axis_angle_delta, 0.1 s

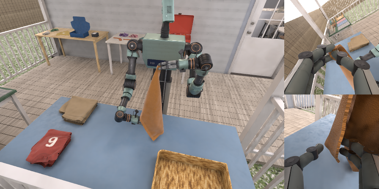R 443 -33 890, -22 94 -24, 93 28 25, 32, tips 0 -25 145, 12 23 147, -12 23 147. L 480 21 1380, 9 -98 -17, -82 2 -57, 0, tips 0 7 144, 12 -1 146, -12 -3 147. Base. Camera 1268 73 1761, -79 -16 -59, -20 98 1

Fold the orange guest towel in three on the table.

right gripper: 2.4; thumb: 0.0 0.4 0.0; index: 0.0 -0.5 0.0; middle: 0.0 -0.5 0.0
left position: 0.0 0.0 0.0; rotation: 0.12 -0.80 -0.59 0.1; gripper: 0.0; thumb: 0.0 -3.0 -2.1; index: 0.0 2.4 -1.5; middle: 0.0 2.6 -1.6
base: 0.0 0.0 0.0
